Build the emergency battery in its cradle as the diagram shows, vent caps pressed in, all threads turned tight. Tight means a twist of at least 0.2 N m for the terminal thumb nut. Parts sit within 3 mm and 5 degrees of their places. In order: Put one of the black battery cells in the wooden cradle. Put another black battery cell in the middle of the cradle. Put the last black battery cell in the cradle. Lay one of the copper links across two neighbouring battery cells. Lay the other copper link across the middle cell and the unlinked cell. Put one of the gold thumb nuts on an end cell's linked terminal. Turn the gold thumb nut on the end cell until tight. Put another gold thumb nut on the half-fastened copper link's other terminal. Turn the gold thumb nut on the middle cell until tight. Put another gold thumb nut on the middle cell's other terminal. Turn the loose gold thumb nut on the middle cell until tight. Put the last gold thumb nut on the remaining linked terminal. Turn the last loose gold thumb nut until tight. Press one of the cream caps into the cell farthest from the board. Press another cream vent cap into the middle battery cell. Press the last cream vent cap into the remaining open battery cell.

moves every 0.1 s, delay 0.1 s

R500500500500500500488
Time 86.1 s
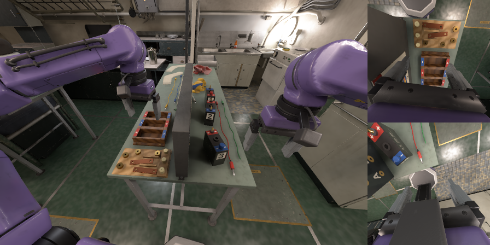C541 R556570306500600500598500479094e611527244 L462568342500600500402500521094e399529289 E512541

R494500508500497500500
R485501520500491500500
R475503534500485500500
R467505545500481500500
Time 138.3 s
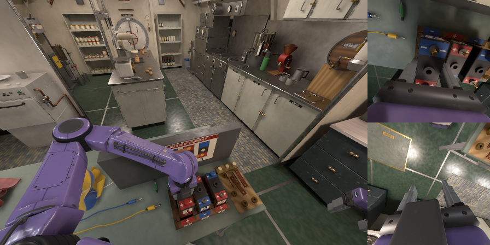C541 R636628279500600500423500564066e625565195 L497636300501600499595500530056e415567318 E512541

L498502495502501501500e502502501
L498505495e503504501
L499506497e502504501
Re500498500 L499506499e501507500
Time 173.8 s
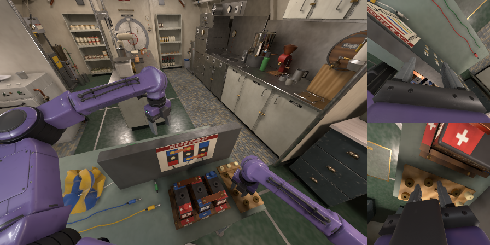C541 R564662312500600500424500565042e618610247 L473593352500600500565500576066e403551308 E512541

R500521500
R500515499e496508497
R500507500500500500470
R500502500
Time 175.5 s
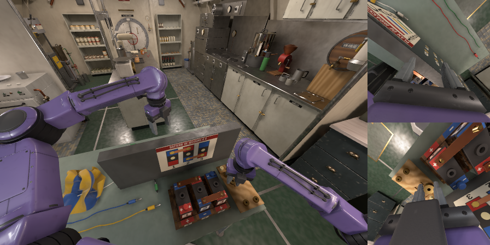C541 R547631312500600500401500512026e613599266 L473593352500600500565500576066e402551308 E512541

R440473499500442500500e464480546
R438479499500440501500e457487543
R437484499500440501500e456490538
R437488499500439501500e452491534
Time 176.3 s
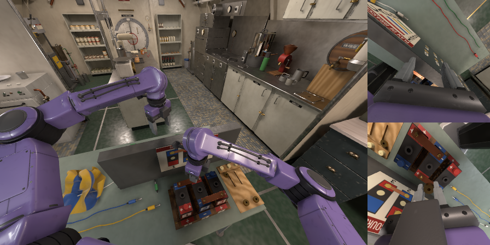C541 R504621311501600499477500403026e581591291 L473593352500600500565500576066e403551308 E512541

R461521500501463501500
R477527500500478502500
R491525500500491501500
R498517500500497501500
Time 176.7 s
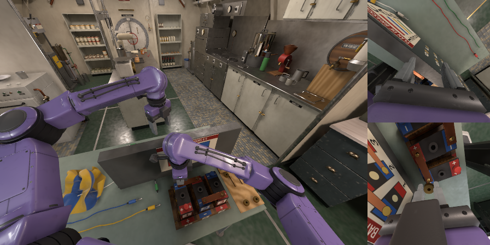C541 R494628311501600500511500401026e572596292 L473593352500600500565500576066e403551308 E512541

R500508500
R500504500
hold
hold
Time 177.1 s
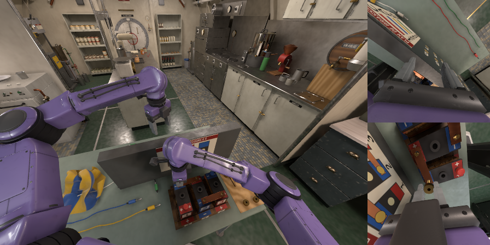C541 R493631311500600500512500401026e571601290 L473593352500600500565500576066e403551308 E512541

hold
hold
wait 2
R500502500
R501505500
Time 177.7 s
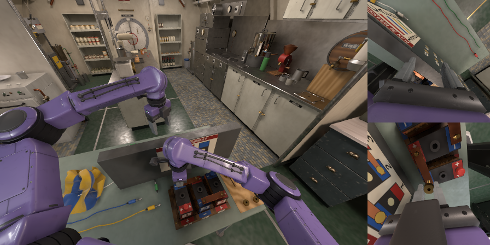C541 R493631311500600500512500401026e571601290 L473593352500600500565500576066e403551308 E512541

R501508500
R501510500
R500511500e499512495
R500511499e498513494
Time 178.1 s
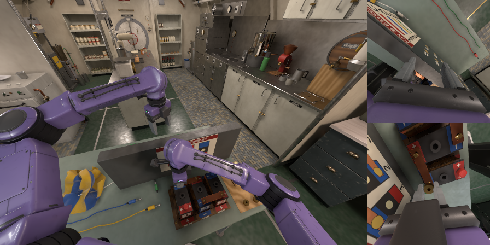C541 R493634311500600500512500401026e570604289 L473593352500600500565500576066e403551308 E512541

R500508499e499510495
hold
hold
hold
R500501500500525500500
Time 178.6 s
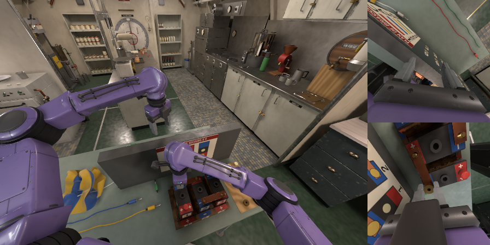C541 R493636311500600500512500401026e570606288 L473593352500600500565500576066e403551308 E512541

R500501500500550500500e507484506
R500501500500569500500
R500501500500574500500e508477508
R500501500500575499500
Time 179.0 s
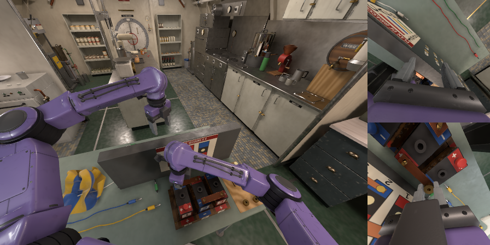C541 R493637311500600500467500406026e572602290 L473593352500600500565500576066e402551308 E512541

R500501500499575499500e506475507
R500501500499574500500e504475506
R501501500500574500500e505479504
R501501500500575500500
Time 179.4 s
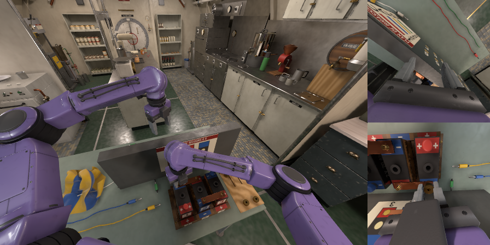C541 R493636311500600500403500478026e575591293 L473593352500600500565500576066e403551308 E512541

R501501500500575500500e503475504
R501501500500575500500
R501501500499574500500e499476503
R501501500499575500500
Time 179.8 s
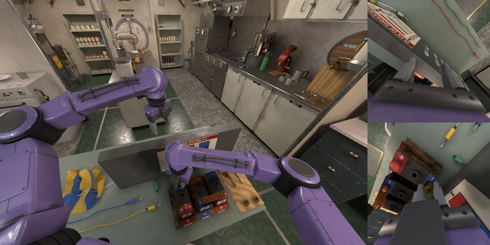C541 R493636311500600501422499563026e576581294 L473593352500600500565500576066e403551308 E512541

R501501500499575499500e497476502
R501501500499575499500
R501501500499574499500e498474500
R501501500500574500500e495475500
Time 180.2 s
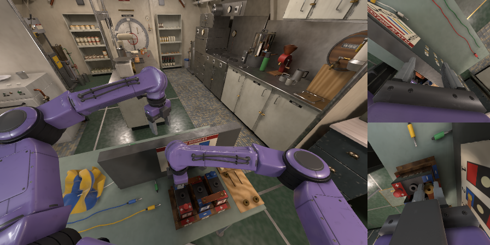C541 R493636311500600500501500600026e575572294 L473593352500600500565500576066e403551308 E512541

R501501500500574499500
R501501500499575499500e495473498
R501501500499575500500
R501501499500575500500e492472496
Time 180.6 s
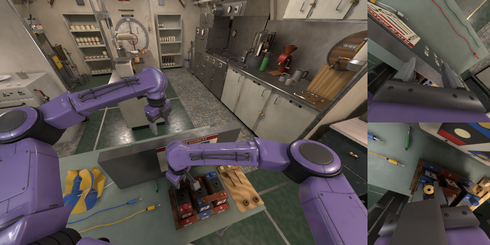C541 R493637311500600500579500562026e573562294 L473593352500600500565500576066e403551308 E512541

R501501499500570500500
R501501499500550500500e493483497
R501501499500522500510
R501501499500484500500
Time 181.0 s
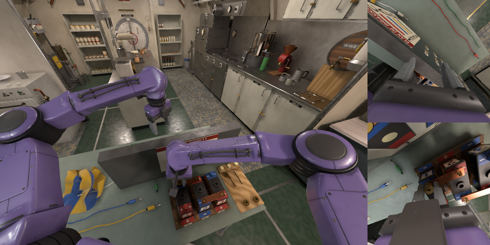C541 R493636311500600501600500491026e571555293 L473593352500600500565500576066e403551308 E512541

R501501500500453500500e505520504
R500500500500435500500e506527505
R500500500500429500500e508529504
R500500500500428500500e507528503
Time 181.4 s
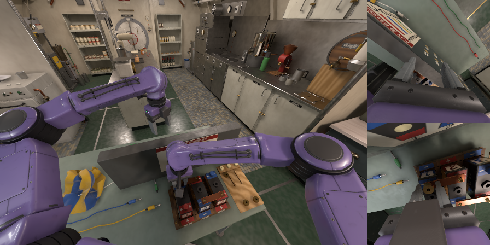C541 R493637311500600500591500542036e573562294 L473593352500600500565500576066e402551308 E512541

R500500500500428500500e506527502
R499499500501428500500e503529502
R500500500501429500500
R500500500501429500500e502527500
